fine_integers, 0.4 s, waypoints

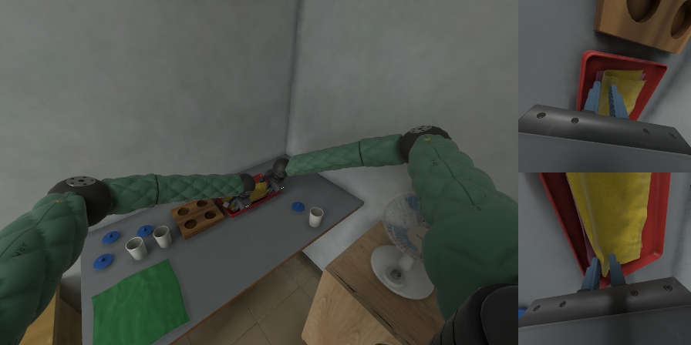R 899 -410 31, 41 9 -91, 88 21 42, 17. L 852 -216 31, 42 9 -91, 88 20 43, 17. Base. Camera 149 -41 743, 75 -31 -59, -38 -92 0
89922,-41047,3052,17518,22177,4853,1690,85211,-21556,3076,17574,22101,4890,1674,0,0,0

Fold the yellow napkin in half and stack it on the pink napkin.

89348,-41184,6432,18380,23279,2903,1690,84823,-21780,6489,18492,23216,2998,1674,21,3,-2
